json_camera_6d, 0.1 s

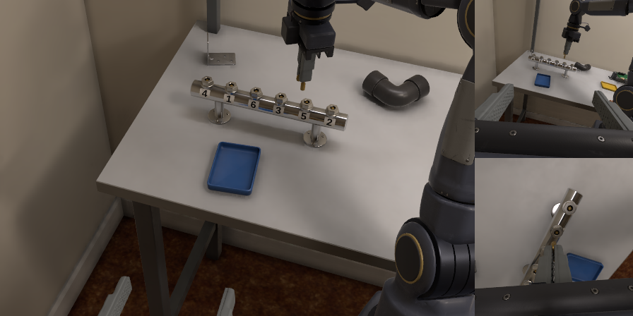R 117 -149 1152, -2 68 73, 24 71 -66, 2. L -69 153 729, 21 -58 79, 97 7 -21, 110. Camera 894, 2 -68 -73
{"right": {"position": [0.117, -0.149, 1.152], "rotation": [0.972, -0.157, 0.176, 0.235, 0.712, -0.661], "gripper": 0.002}, "left": {"position": [-0.069, 0.153, 0.729], "rotation": [-0.071, -0.815, -0.576, 0.975, 0.067, -0.214], "gripper": 0.110}}

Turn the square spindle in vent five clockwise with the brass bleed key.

{"right": {"position": [0.124, -0.148, 1.152], "rotation": [0.730, -0.488, 0.479, 0.684, 0.543, -0.488], "gripper": 0.000}, "left": {"position": [-0.069, 0.152, 0.729], "rotation": [-0.070, -0.814, -0.576, 0.975, 0.067, -0.213], "gripper": 0.110}}
